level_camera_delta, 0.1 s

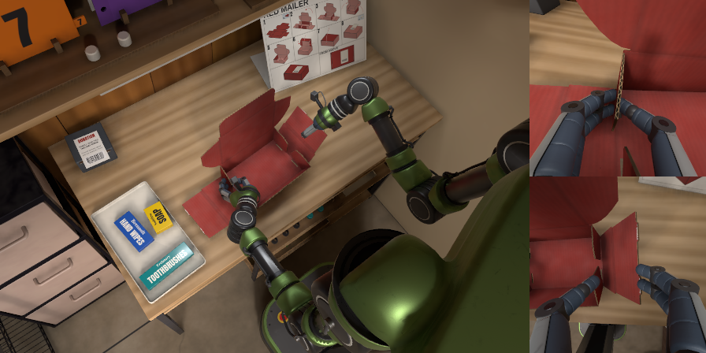R 238 1114 691, -21 95 23, 74 0 67, 51, tips 0 -34 145, 12 33 147, -12 35 147. L -21 1243 551, -45 60 67, 81 -4 58, 0, tips 0 5 143, 12 -8 147, -12 -9 147. Base. Camera 2094, 7 90 42, 100 -8 0

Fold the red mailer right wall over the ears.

R472532463497500497499t500500500i500500499m500498500 L500502500500500500500t500477486i500519491m500524487
